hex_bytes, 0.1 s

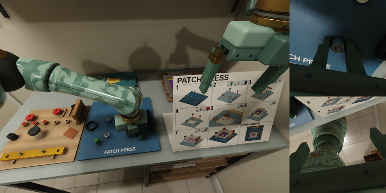R 192 165 196, 1 100 0, 100 -1 -1, 110. L -51 460 241, 0 100 0, 97 0 25, 28. Base. Camera 490, 0 71 71, 100 0 0

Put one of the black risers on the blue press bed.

80080080080080080000080280175B800800800B0A800800800
